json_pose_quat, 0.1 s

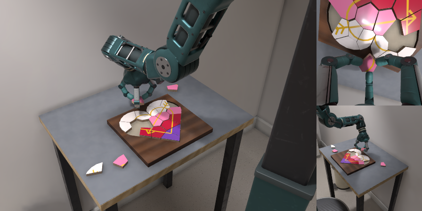R 428 -151 54, 1 -1 -100, 42 91 -1, 34, tips 0 -26 136, 22 12 136, -21 12 136. Base. Camera -137 568 731, 44 -66 -61, -83 -55 0
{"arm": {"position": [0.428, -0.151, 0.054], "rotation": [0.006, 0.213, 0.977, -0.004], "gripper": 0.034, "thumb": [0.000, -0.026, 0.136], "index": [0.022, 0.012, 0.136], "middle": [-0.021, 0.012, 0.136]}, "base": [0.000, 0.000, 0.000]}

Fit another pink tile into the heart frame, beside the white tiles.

{"arm": {"position": [0.397, -0.101, 0.050], "rotation": [0.001, 0.331, 0.944, -0.003], "gripper": 0.019, "thumb": [0.000, -0.021, 0.133], "index": [0.016, 0.006, 0.132], "middle": [-0.016, 0.008, 0.132]}}
